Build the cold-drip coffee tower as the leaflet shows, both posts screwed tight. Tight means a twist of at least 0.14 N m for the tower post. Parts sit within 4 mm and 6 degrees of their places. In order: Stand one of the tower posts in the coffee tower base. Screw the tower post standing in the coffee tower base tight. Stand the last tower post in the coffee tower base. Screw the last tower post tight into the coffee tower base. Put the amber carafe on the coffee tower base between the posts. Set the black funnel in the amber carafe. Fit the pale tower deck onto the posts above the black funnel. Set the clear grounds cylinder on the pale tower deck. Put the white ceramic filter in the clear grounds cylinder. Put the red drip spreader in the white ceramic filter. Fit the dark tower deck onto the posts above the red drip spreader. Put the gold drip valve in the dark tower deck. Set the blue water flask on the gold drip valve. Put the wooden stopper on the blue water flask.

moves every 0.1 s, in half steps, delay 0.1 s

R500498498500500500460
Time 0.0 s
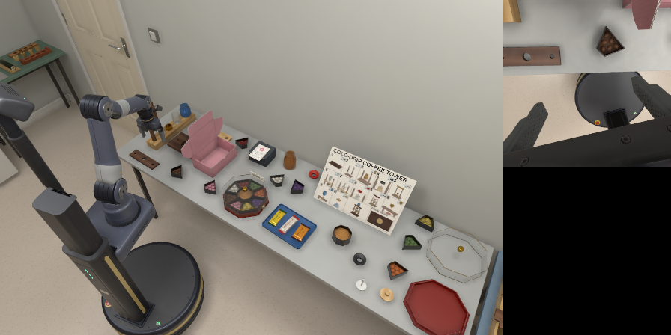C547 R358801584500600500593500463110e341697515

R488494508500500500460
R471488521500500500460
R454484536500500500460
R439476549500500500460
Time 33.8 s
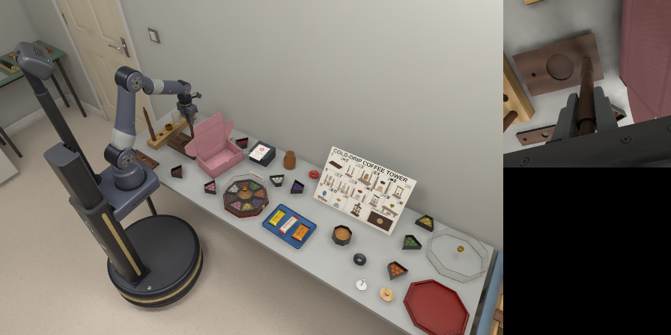C547 R399811626500600500582500442019e357703572

hold
R498502500500546500500
R498502500500594500500
R498502500500614500500
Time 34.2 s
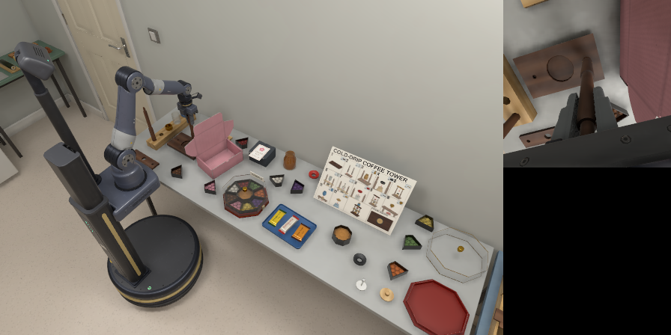C547 R400811626500600500574500432019e357703572

R496502499500614500500
R496502499500616500500
R496502499500614500500
R496502499500616500500
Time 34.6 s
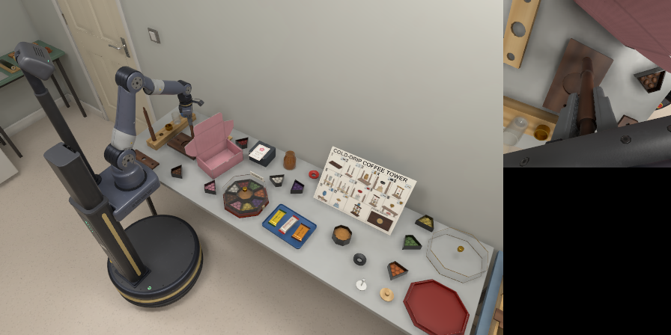C547 R400811626500600500499500400019e357703572

R498502502500616500500
R498502502500616498500
R498502502502614498500
R498500502502614498500
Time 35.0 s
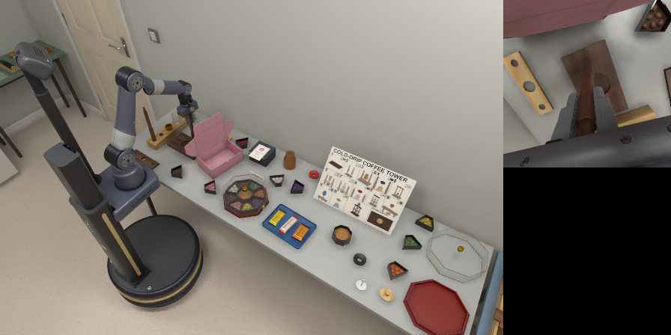C547 R400811626500600499424500435019e358703572

R498500502500614498500
R498500502500614498500
R498500502500606498500
R498500502500568498500
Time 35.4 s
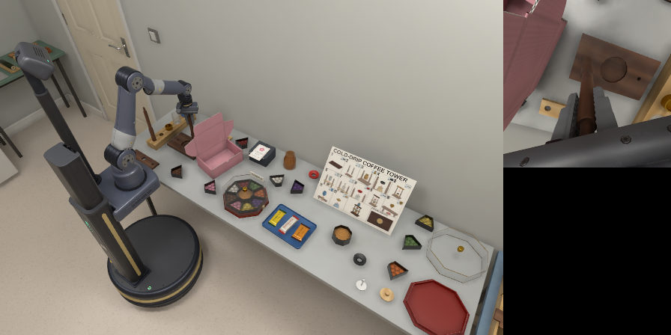C547 R399811626500600499401500513019e357703572

R500500502500526498500
hold
hold
R500500502500500498510
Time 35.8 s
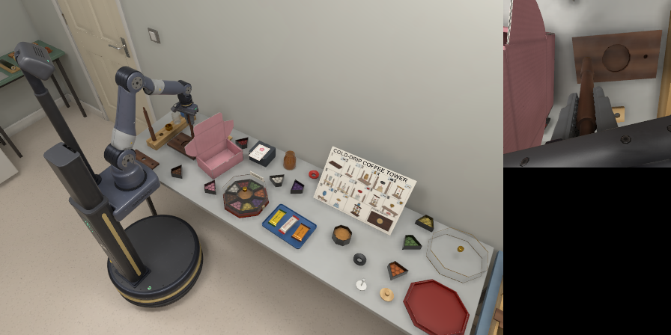C547 R399811626500600499410500543019e358703572

hold
hold
R498500498
R498500498500492500500
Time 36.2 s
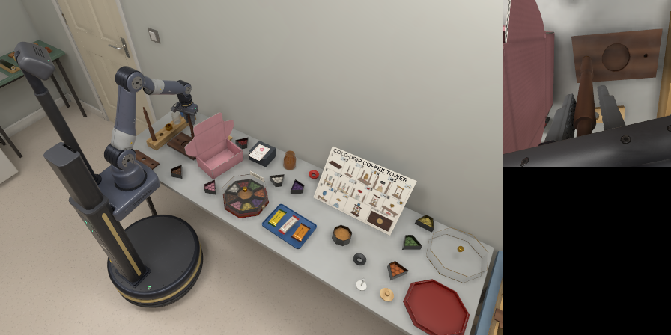C547 R399811627500600499410501543029e357703572

R500498498500450500500
R500498498500406500500
R500498498500386500500
R500500498500382500500
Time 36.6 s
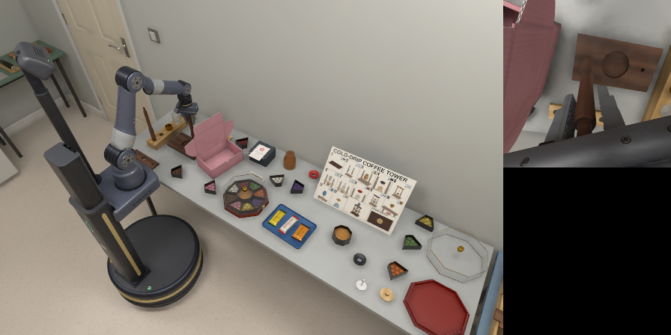C547 R399811626501600500400501508029e357703572

R500500498500382500500
R500498498500382500500
R500498498498382500500
R498498498498382500500
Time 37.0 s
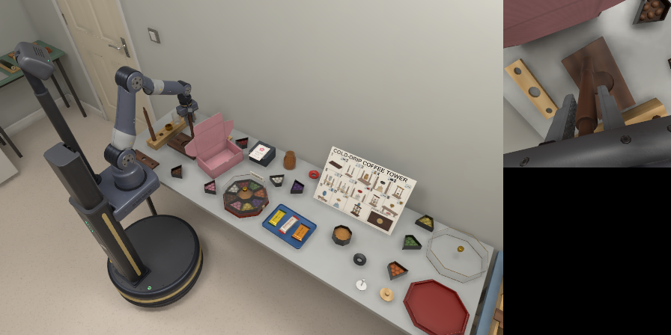C547 R399811626501600500431500428029e357703572

R498500500500380502500
R500500500500380502500
R500500498500380500500
R498498498500382500500
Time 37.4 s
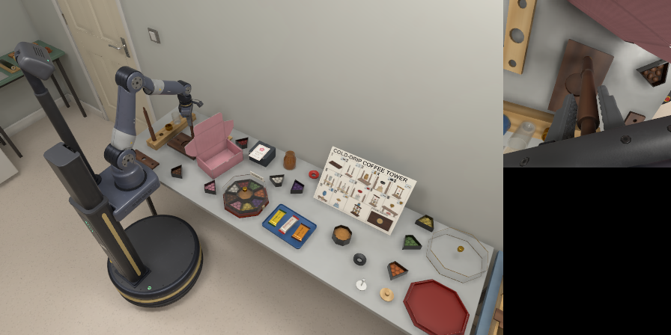C547 R399811626500600500511500401029e357703572

R500498498500382500500
R500498498498382500500
R500500498498380500500
R500500500500380500500
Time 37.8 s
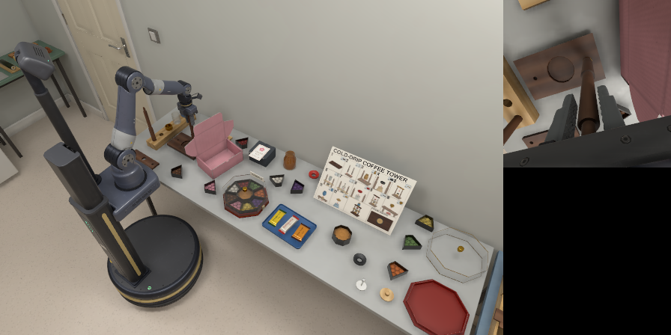C547 R399811626500600500584499446029e357703572

R500500498500380500500
R498498498500384500500
R498498498500382500500
R500498498498382500500
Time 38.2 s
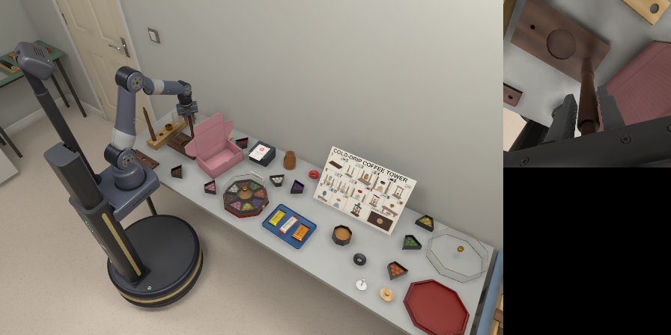C547 R399811626500600500595500531029e357703572

R500500498498382500500
R500500500500380500500
R500498498500382500500
R500498498500382500500
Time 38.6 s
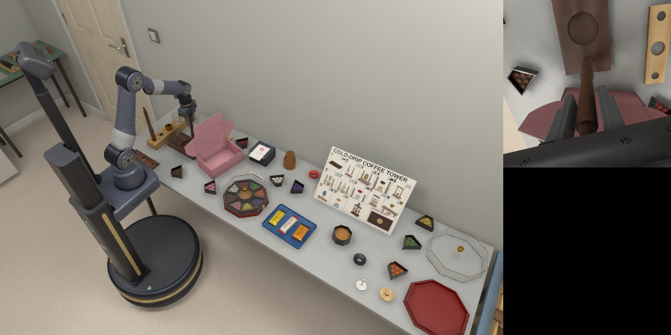C547 R399812626500600500536500593029e357703572

R498500498500382500500
R498500498500390500500
R500498498500430500500
R500498500500476500500
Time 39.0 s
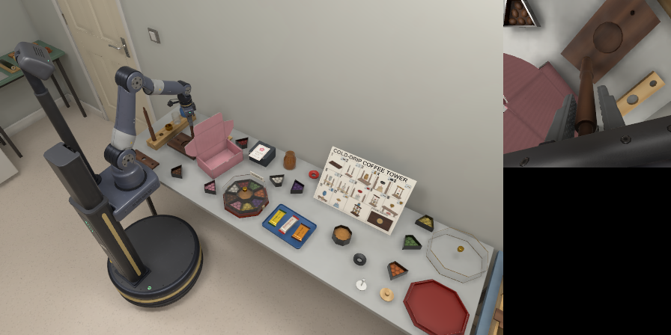C547 R399812626500600500453500588029e357703572

hold
R500500498500500500500
hold
R500498498500500500471
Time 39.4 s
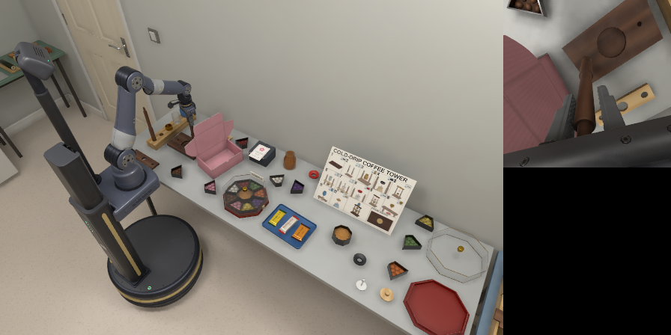C547 R399811626500600500443500582029e357703572

hold
hold
hold
R498500500500508500500
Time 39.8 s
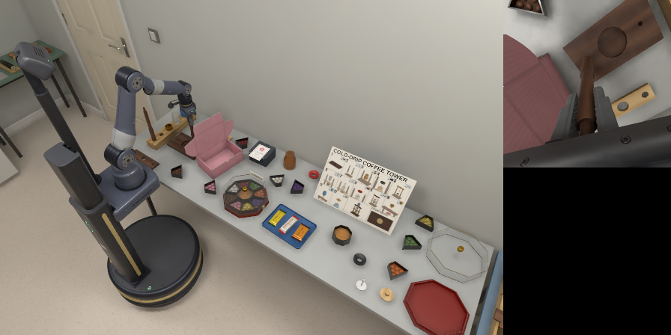C547 R400811626500600500443500582020e357703572

R498500500500550500500
R498500500500594500500
R498500500500616500500
R498500500500620500500
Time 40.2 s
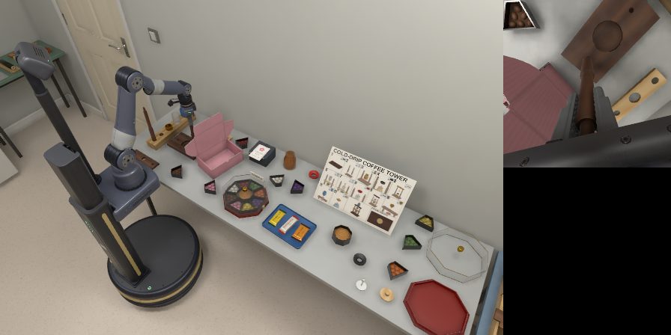C547 R399811626500600500475500597019e357703572

R498500500500620500500
R498500500500620500500
R498500500502620498500
R498500502502620498500
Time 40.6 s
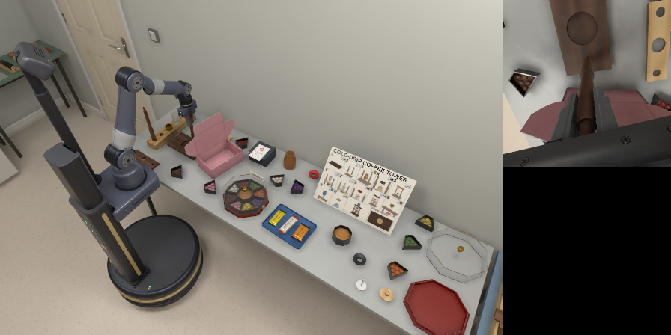C547 R399811626500600499559500581019e358703572

R498500502500622500500
R498500500502620498500
R498500500502620498500
R498500502500620498500
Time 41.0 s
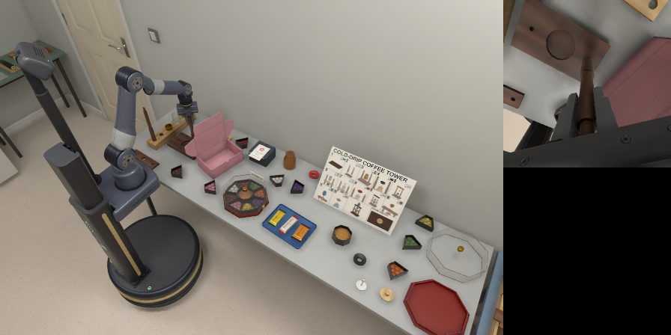C547 R399811626500600499600500505019e358703572

R498500502500622498500
R498500500500620498500
R498500500500620498500
R498500500500620498500
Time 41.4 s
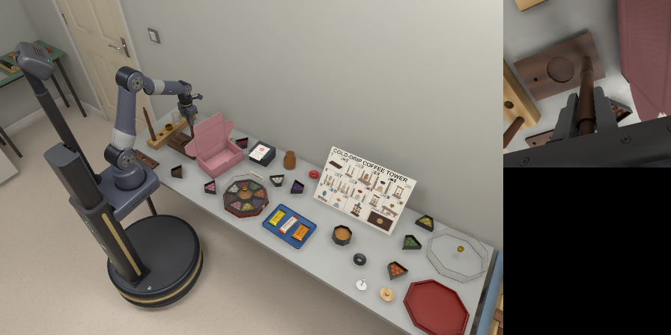C547 R399812626500600499568500426019e358703572

R498500500500622498500
R498500500500622498500
R498500500500622498500
R498500500500620498500
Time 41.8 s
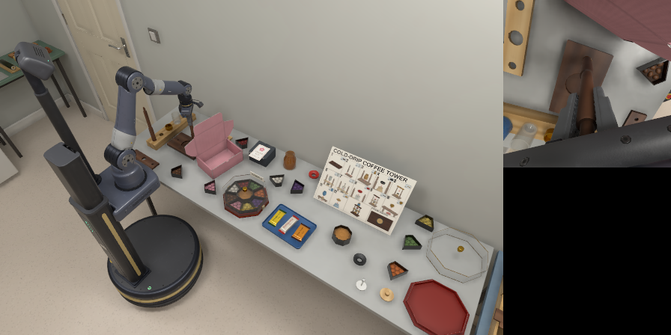C547 R399812626500600500486500401019e358703572

R498500500500620498500
R498500500500622498500
R498500500500620498500
R498500500500618498500
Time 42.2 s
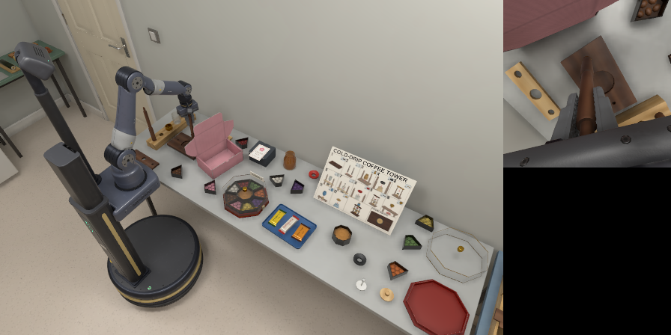C547 R399812626500600500414500449019e358703572

R498500500500620498500
R498500500500612498500
R498500500500570500500
R498500500500528500500
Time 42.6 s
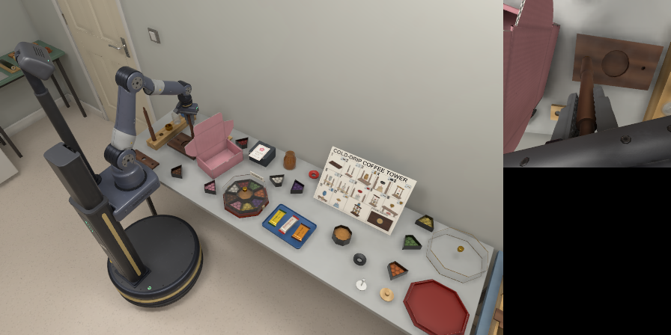C547 R399812626500600500405500531019e358703572

hold
hold
R498500500500500500510
hold
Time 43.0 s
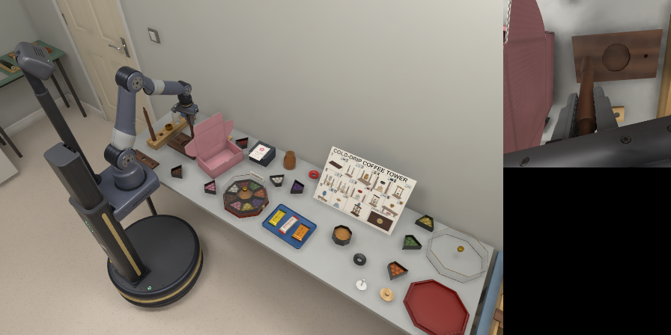C547 R399812626500600500409500542019e358703572

hold
hold
R500498498500492500500
R500498498498452500500
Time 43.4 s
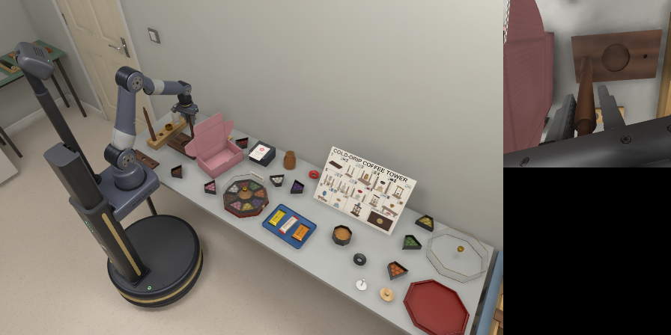C547 R399812626500600500409500542029e357703572

R500498500498408500500
R498500500500386500500
R500500498500382500500
R501498496500380500500
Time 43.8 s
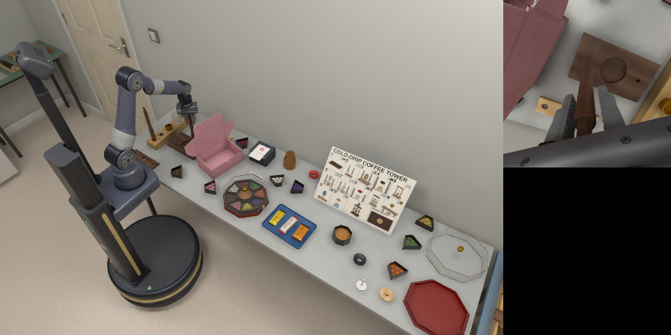C547 R399812627500600499401500487029e357703572

R500498498500382500500
R500498498500382500500
R500500498500382500500
R500500498500382500500
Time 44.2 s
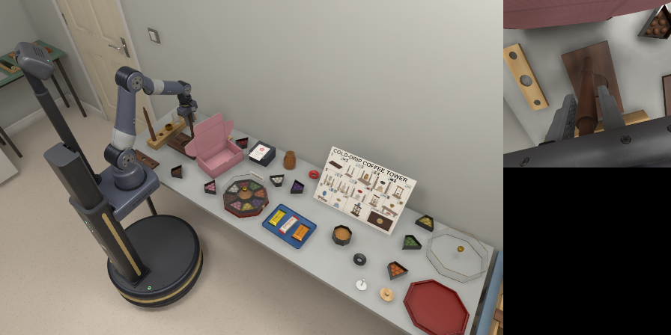C547 R399812626501600500448500415029e357703572

R498498500498382500500
R498498500498380500500
R500500498500380500500
R500500498500382502500
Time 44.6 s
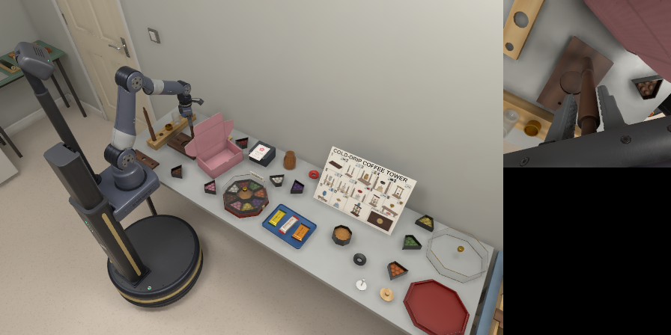C547 R399812627501600500533499406029e357703572

R500498498498380500500
R500498498498382500500
R498498498500382500500
R500500498500380500500
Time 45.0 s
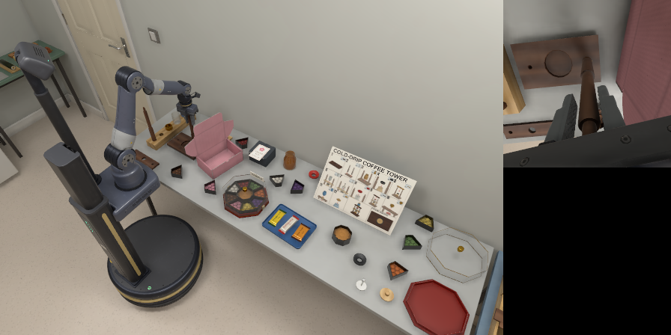C547 R399812626501600500594499465029e357703572

R500500498500382500500
R500500500498380500500
R500498500498382500500
R500498498500382500500
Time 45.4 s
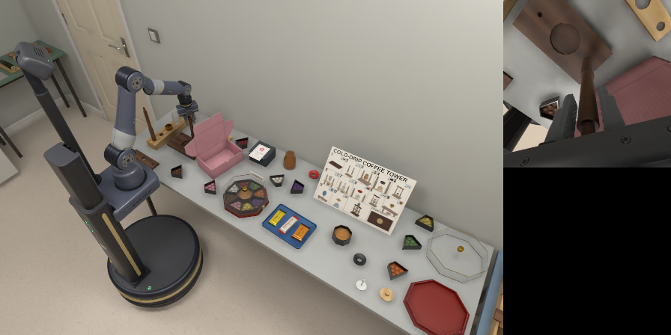C547 R399812626501600500586500551029e357703572

R500498498500382500500
R498500498500380500500
R498500498498382500500
R500498498498382500500
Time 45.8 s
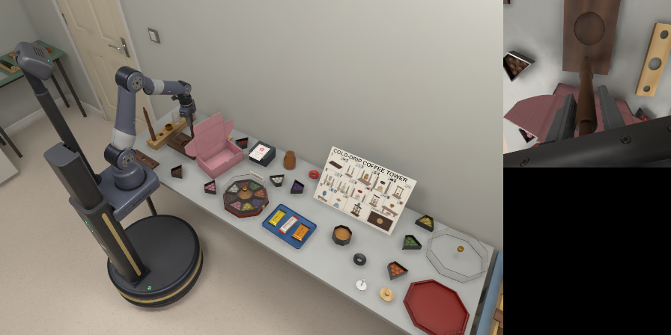C547 R399812626500600500515500599029e357703572

R500498498500388500500
R500500498500430500500
R500500498500474500500
hold
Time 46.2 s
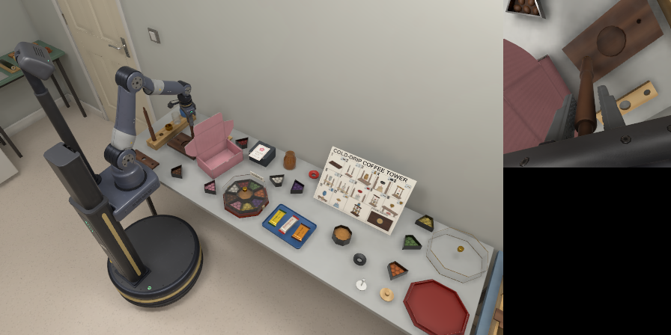C547 R399812626501600500445501584029e357703572

hold
R498498498500500500471
hold
hold
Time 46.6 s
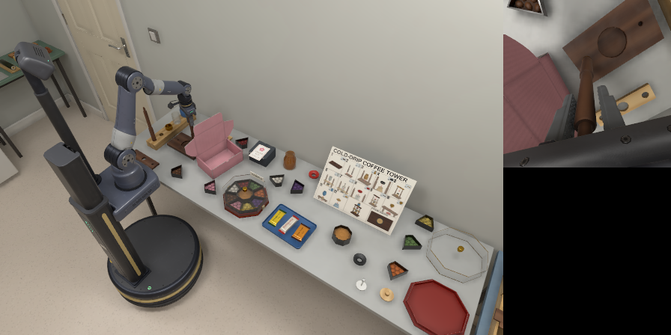C547 R399812626501600500443501582025e357703572

hold
R498498500500508500500
R500498500500550500500
R498498500500594500500
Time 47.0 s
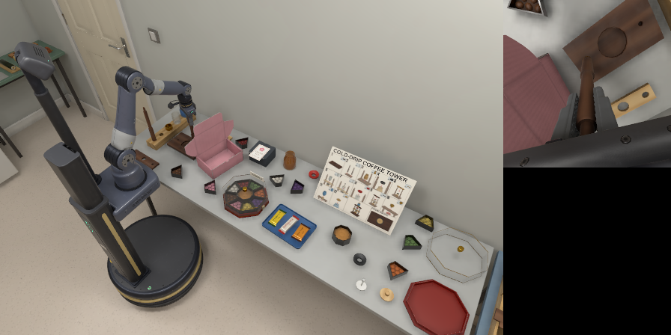C547 R399812626500600500445500583019e357703572

R498498500500614500500
R498498500500620500500
R498500500500618500500
R498500500500618500500
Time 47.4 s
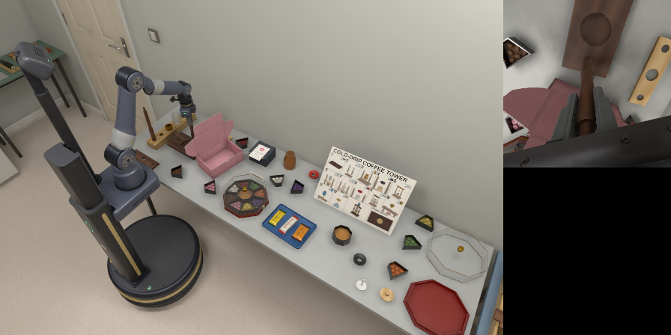C547 R399812626500600500520500598019e357703572

R498500500502618500500
R498500500502618498500
R498500500500620498500
R498500500500620498500
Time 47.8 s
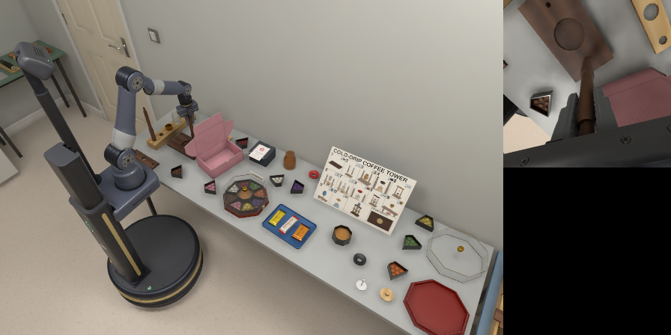C547 R399812626500600499588500548019e358703572

R498500500502620498500
R498500500500620498500
R498500500500618498500
R498500500500618498500
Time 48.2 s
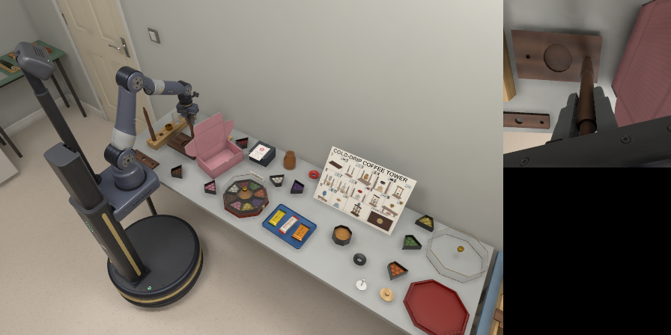C547 R399812626500600499592500461019e358703572

R498500500500620498500
R498500500500620498500
R498500500500620498500
R498500500500618498500
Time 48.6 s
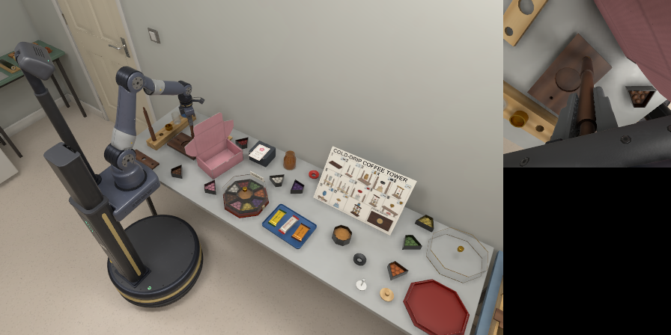C547 R400812626500600500529500404019e358703572

R498500500500618498500
R498500500500620498500
R498500502500618498500
R498500502500618498500
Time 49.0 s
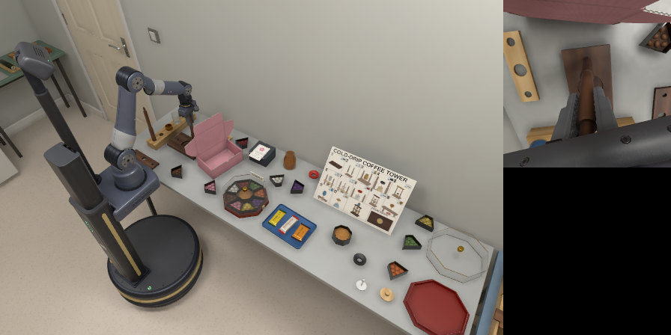C547 R399812626500600500444500417019e358703572

R498500502500620498500
R498500502500620498500
R498500502500620498500
R498500502500610498500
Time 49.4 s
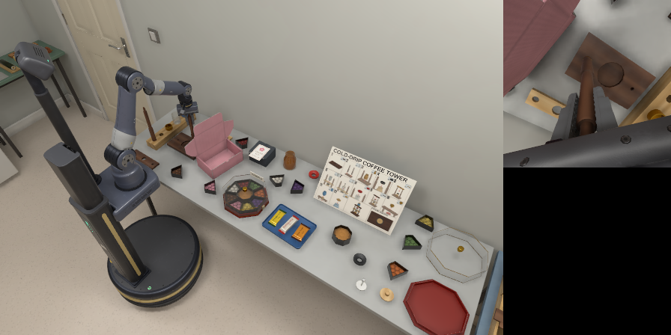C547 R399812626500600500400500491019e358703572

R498500502500572500500
hold
R498500500500504500500
hold
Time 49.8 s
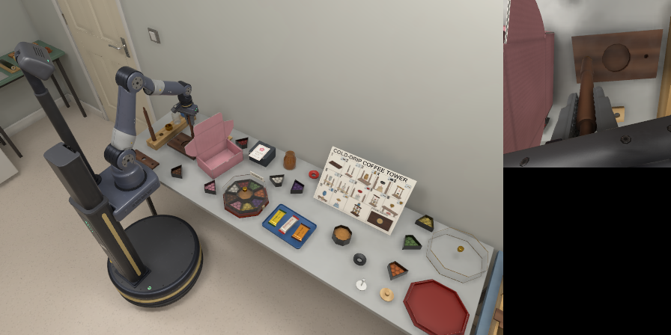C547 R399812626500600500409500543019e358703572

R498500502498500500510
hold
R500498500500498500500
hold
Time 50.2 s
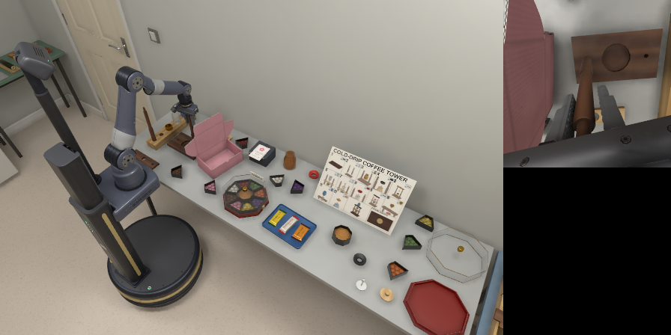C547 R399812627500600499410501543029e358703572

R501498496500492500500
R498500498500450500500
R498500498500406500500
R500498498500384500500
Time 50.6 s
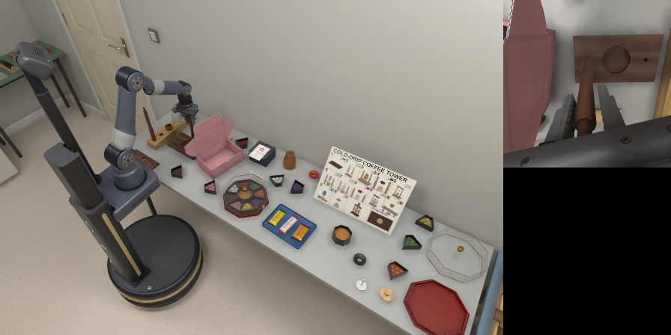C547 R399812626500600500404500529029e358703572

R500498498500382500500
R500498498500380500500
R500500498500382500500
R500500500500382500500
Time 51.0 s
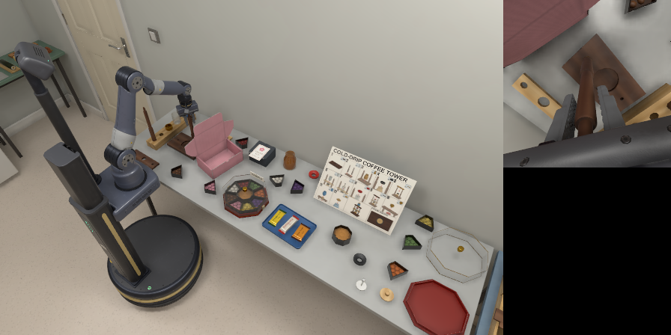C547 R399812626500600500416500445029e357703572

R500500500500382500500
R500498498498384500500
R500498498498380500500
R498498498500380500500
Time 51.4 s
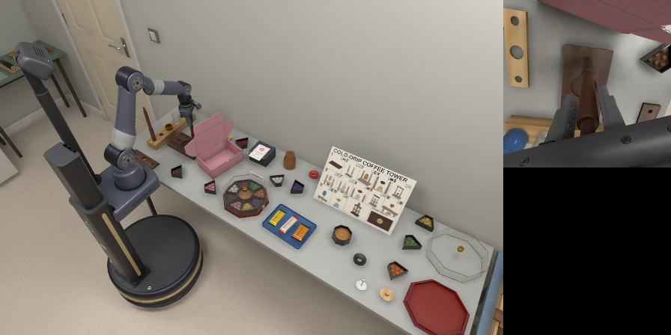C547 R399812626501600500489500401029e358703572

R498500498500382500500
R500500498500382500500
R500500500498382500500
R500498498498382500500
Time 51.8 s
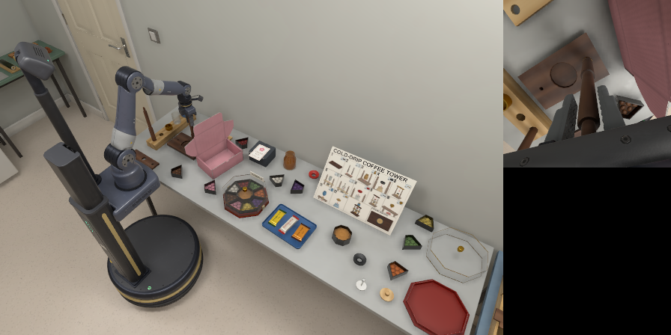C547 R399812626501600500570500429029e357703572

R500498498498380500500
R500498498500380502500
R500500498500382502500
R500500498500382500500
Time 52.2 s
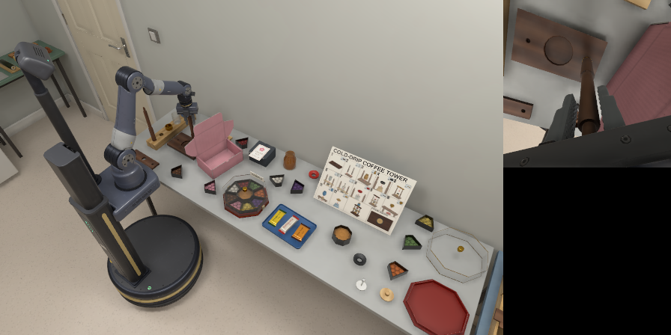C547 R399812626500600500600500509029e358703572

R498498498500380500500
R498498500500380500500
R500498500500382500500
R500500498500384500500
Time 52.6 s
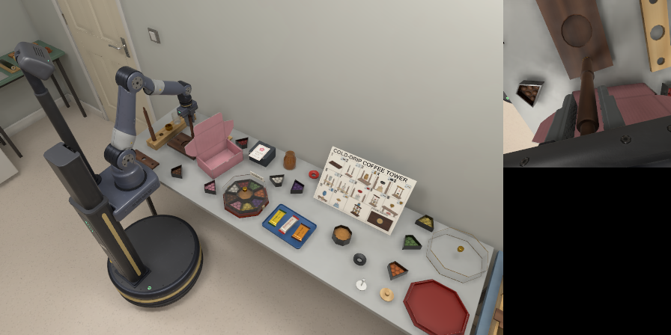C547 R399812626500600500555500583029e358703572

R500500498500384500500
R498500498500380500500
R498498498500388500500
R500498498500430498500
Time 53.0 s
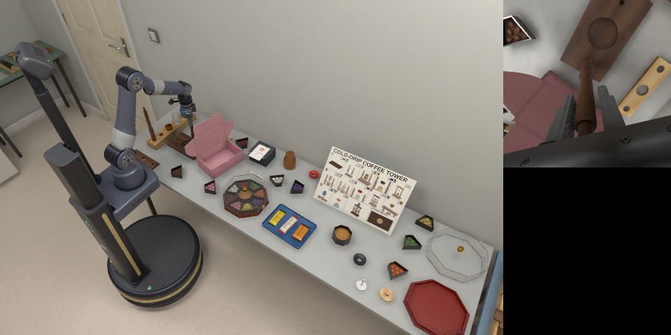C547 R399812626500600500472500596029e358703572

R500498498500474498500
R500498498500496500500
hold
R500500500500502500471
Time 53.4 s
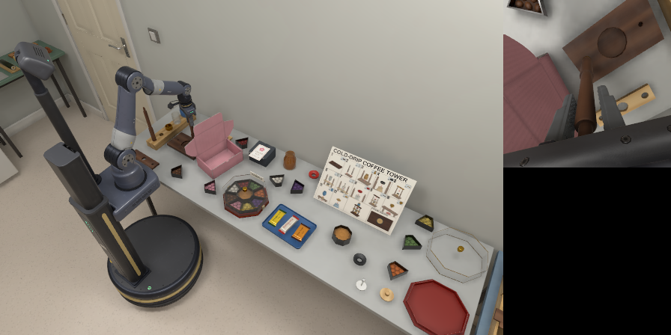C547 R399812626501600500443501582029e357703572

hold
R500500498500500500500
hold
R498498500500508500500
